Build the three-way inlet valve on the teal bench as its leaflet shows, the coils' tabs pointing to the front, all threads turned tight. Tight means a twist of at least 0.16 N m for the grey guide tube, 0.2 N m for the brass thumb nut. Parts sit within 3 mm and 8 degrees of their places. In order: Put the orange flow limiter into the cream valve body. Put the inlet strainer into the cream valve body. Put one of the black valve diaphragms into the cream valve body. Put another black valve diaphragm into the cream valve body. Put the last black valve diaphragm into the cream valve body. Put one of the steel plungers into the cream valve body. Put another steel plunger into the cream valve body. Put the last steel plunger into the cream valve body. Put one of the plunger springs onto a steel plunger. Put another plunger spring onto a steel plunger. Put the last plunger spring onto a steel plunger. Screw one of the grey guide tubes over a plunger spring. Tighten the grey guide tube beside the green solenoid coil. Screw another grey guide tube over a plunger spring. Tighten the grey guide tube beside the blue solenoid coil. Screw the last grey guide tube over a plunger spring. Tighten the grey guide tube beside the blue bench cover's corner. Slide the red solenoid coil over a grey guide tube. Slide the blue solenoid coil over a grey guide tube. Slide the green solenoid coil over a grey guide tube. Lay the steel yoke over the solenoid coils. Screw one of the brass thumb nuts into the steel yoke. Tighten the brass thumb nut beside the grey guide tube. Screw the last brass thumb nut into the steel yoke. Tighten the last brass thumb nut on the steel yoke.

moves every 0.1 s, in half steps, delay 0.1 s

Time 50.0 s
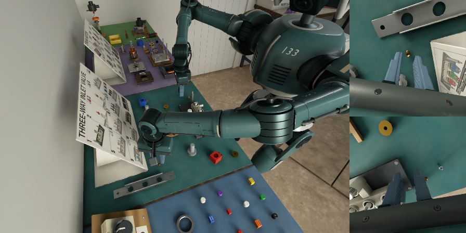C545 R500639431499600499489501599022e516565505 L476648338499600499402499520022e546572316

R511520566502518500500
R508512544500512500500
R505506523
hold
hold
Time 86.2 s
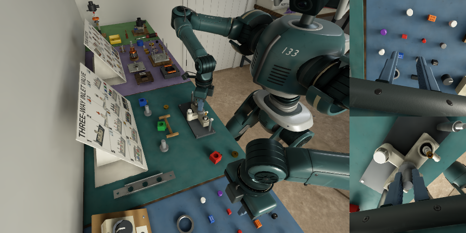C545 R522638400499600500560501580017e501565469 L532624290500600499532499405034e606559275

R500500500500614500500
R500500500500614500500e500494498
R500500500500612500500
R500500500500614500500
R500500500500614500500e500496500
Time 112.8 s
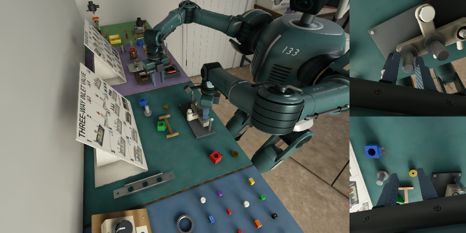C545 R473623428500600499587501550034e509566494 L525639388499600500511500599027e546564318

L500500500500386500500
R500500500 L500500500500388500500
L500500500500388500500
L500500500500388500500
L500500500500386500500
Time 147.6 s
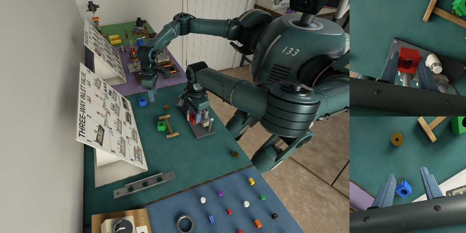C545 R461636418500600499498499400045e502577480 L511631382499600499456500590031e546560319

R436534538500450502500 L517466597502512500500
R458524525500466502500 L519468596500512500500
R480512511500482502500 L517478593500510500500
L516488587500510500500
L512508558
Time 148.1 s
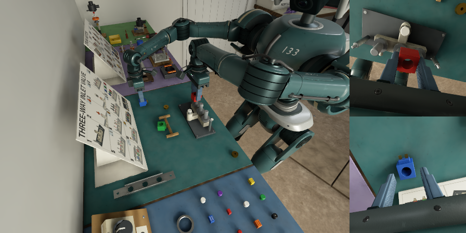C545 R449642425500600499531499405045e502580478 L516623407499600500465500594031e541558338

L506524529502504500500
L501522508
hold
hold
L500508498
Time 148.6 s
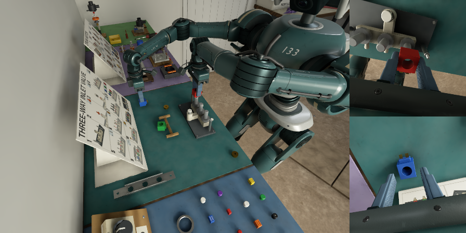C545 R449642425500600499531499405045e502580478 L517627413499600500468499595031e540560341

L500516498498500500500
L500526498
L500530500
L500530500
L500530500
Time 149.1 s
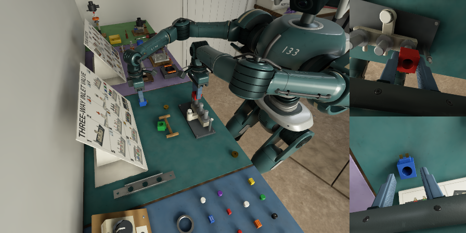C545 R449642425500600499531499405045e502580478 L517632413499600499468500595031e540563342

L500530500
L500530500
L500522500
L500514500e500500502
hold
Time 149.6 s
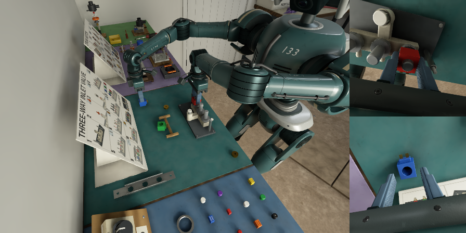C545 R449642425500600499531499405045e502580478 L517639413499600499468500595031e539566343

hold
hold
R500518500502500500495 L500502500500500500510
R500536502502502500500 L500502500500500500509
R502542502
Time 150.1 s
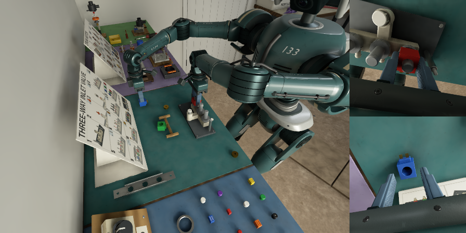C545 R449644425500600499531500405040e502581478 L517639413499600500468500595040e539565343

R500532502
R500518500
hold
hold
R500500500500500502486
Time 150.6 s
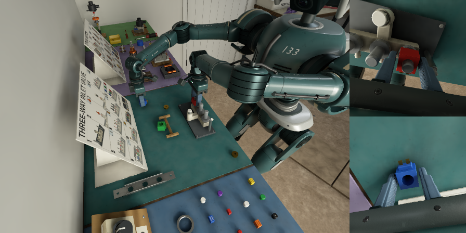C545 R449650425500600500530500405040e502583477 L517640413499600500468500595040e539565343

hold
R500500500500500500500
hold
hold
R500500500500500500494
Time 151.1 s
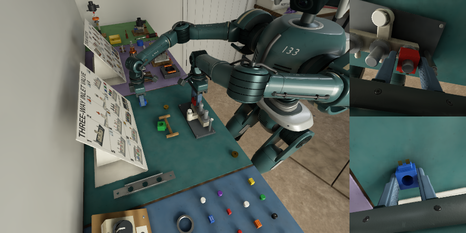C545 R449650425499600500530500405031e502583478 L517640413499600500468500595040e539565343

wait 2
L500472498
L499442496500496500500
L495430479500484498500
L493440463501468496500
L489464450503446494500
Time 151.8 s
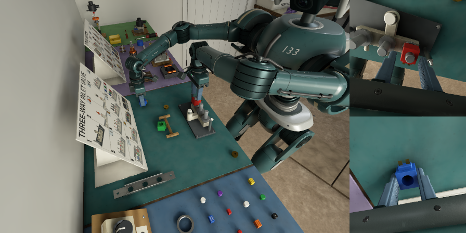C545 R449650425499600500530500405031e502583478 L516627408500600500457500590040e541559338

L487488446505430495508
L486506440505424495500
L485512435507424495500
L483516431507422495500e523500435
R502494498 L483516433509422495500e525500439
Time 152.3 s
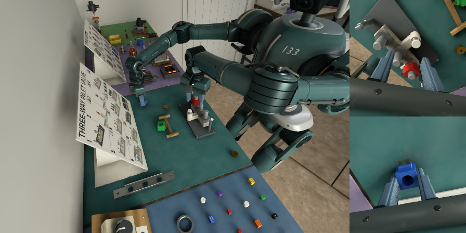C545 R449650425499600500530500405031e502583478 L512628392503600507410499544048e545558323

R511474495 L481516433508422497500e529496439
R524452487 L479516432508424499500e531500440
R552448473 L477514434508424501500e530502446
R578456458500498500500 L471514433508422501500e529504452
R595468453 L460516426508422501500e530500456
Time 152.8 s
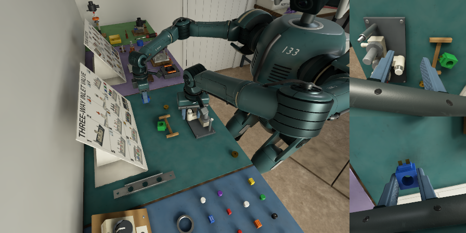C545 R459641420498600500531500405031e503579481 L506632375495599515403499476048e553558308

R600474451 L449516416508422503500e530504458
R598476449 L438514411507424505500e525506465
R600474449500498498500 L432516410507422507500
R600476449e495480481 L430516410505422507500
R598476449e493480477 L431516412503424506500
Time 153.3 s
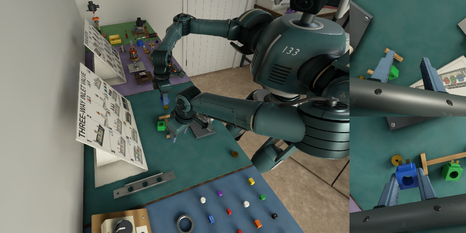C545 R485634408499600500532500405031e503575481 L491636352480597513442499419048e559560300

R598476451 L432516410503424508500
R598474449500498498500 L430516408503422508500
R598474449 L432514408501422510500
R596476451 L435516412499424510500
R595478453498498500500 L446520424499432508500
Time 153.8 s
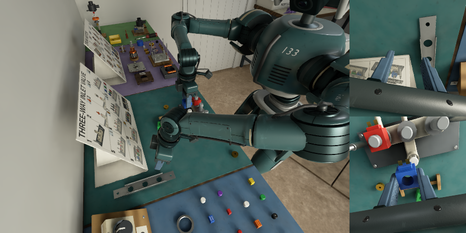C545 R510628395499600500533501405031e500571469 L473640328468595497507499400048e557563301

R589482456 L458524442499446506500
R569492465 L473530462497468504500
R545502478 L485532480
R524504489 L493522493
R507502495
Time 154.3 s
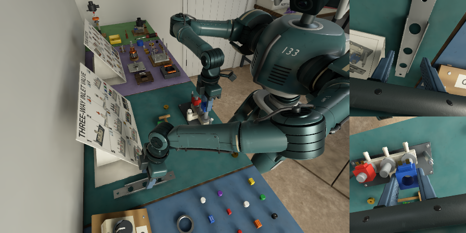C545 R526626388499600500533500406031e500569458 L466646319468594488532499405048e553569305

hold
hold
R500508500 L500500500
R500516502
R500524502
R498528500
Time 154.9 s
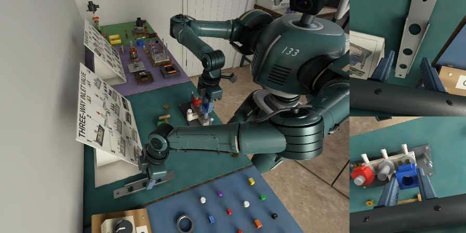C545 R526629387499600500533500406031e499571458 L466646319467594488532499405048e553569305

R500530500
R500530500
R500530500
R500528500
R500522500
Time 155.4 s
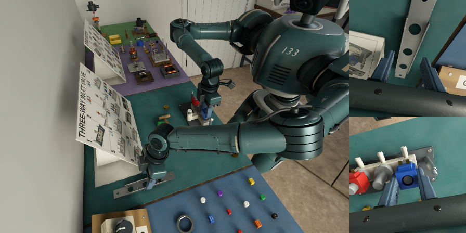C545 R526636387499600500533500406031e499576457 L466646319467594488532499405048e553569305

R500514500
hold
hold
hold
R500500500
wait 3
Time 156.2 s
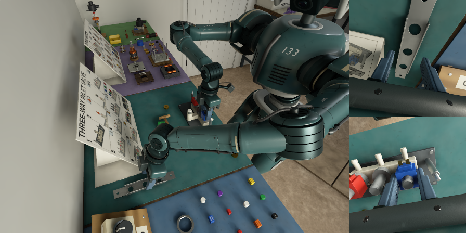C545 R526639387499600500533500406031e499576457 L466647319467594488532499405048e553569305

R500500500500500500510
R500500500500500500509
hold
hold
R498492500
R496470499
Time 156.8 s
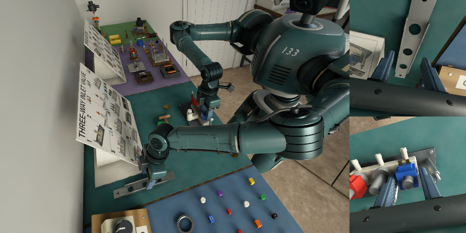C545 R526638387499600500533500406040e499576457 L466646319467594488532499405048e553569305

R484452496
R455452492500504500500
R425468486500510500506
R409494485500512498500
R405512483500512500500
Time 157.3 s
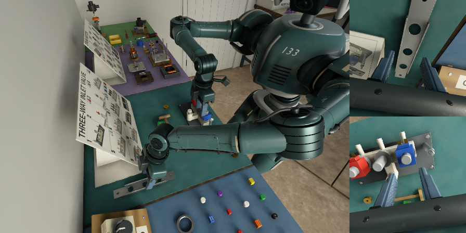C545 R515629385499600499529500404044e499572459 L466646319467594488532499405048e553569305

R403520485500512500500
R403524485500512502500
R404528491500514502500
R410534496500516502500
R419540505500522500500
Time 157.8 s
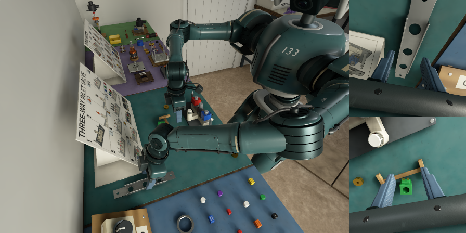C545 R490635382500600500518500402046e499577456 L466646319467594488532499405048e553569305

R430540509500524500500
R450532509500520502500
R471520508500514502500
R487510504
hold
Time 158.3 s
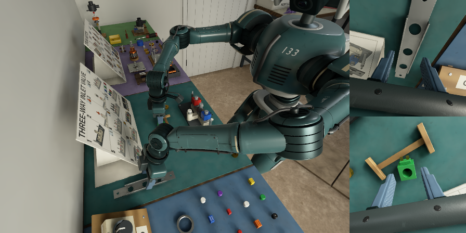C545 R476642383500600500501500400046e499580455 L466646319467594488532499405048e553569305

hold
hold
R500516500500500500494
R500534500
R502540500
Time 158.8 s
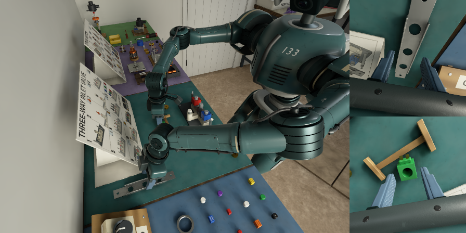C545 R476646383500600499501499400040e499582454 L467646319467594488532499405048e553569305

R502530500
R500516500
R500506500
hold
R500500500500500502486
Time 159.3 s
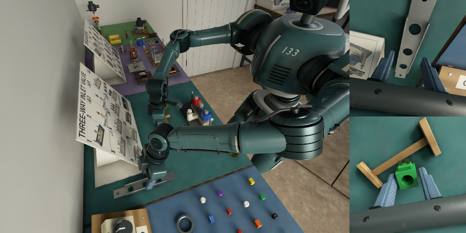C545 R476650383500600499501499400040e500584454 L466646319467594488532499405048e553569305

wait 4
R500500500500500500494
hold
hold
R510474503500496500500
R521448507500490500500
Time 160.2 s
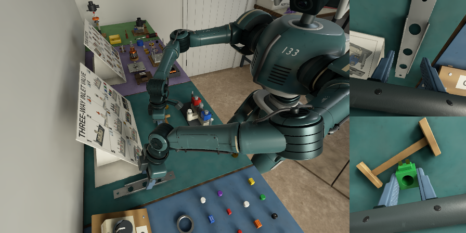C545 R476650383499600499501500400031e499583455 L466646319467594488532499405048e553569305

R542428514500480500500
R566428521500472498500e499456538 Le500500500
R585436530500474498500
R596450534500480498500
R602460536500484500500
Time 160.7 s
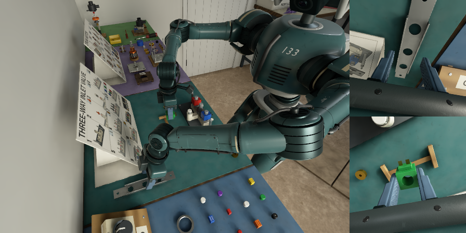C545 R492633389499600499520499402031e500574465 L466646319467594488532499405048e553569305

R604466537502486498500
R602470536502486498500
R596474534500488498500
R575486525500490498500
R552498517
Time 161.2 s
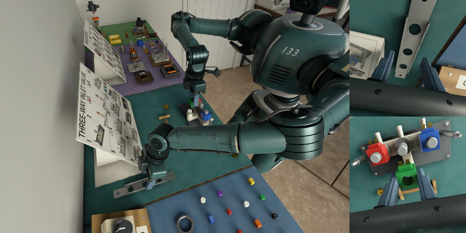C545 R517625398499600499532500405031e501570472 L467646319467594488532499405048e553569305

R525504508
R510502503
hold
hold
R498508498
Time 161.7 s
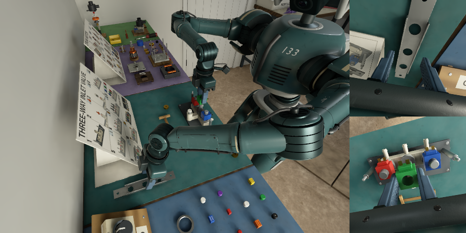C545 R522626400499600500533500406031e501570472 L466646319467594488532499405048e553569305

R498516498500500502500
R500524498
R500528500
R500532500e500508498
R500532500
